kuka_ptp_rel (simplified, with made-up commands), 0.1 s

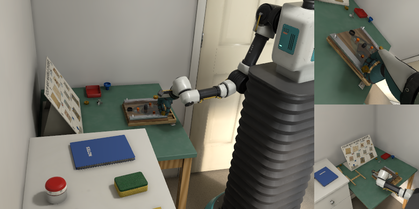R joints 11 2 80 -35 -88 87, 428 -353 60, 0 0 -100, 6 -100 0, 15, tips 7 31 123, 22 62 125, 3 60 124, -10 42 56, -22 41 51. Torso joints 453. Base. Camera 1251 977 978, -44 -75 -49, -88 48 6

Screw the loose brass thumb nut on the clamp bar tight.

PTP_REL {A1 1.84, A2 -0.13, A3 -2.47, A4 -0.06, A5 -2.57, A6 4.07}
GRIP(0.0)
SET_thumb({thumb_x 0.9, thumb_y 0.5, thumb_z -0.5})
SET_middle({middle_x -0.1, middle_y 2.1, middle_z 1.1})
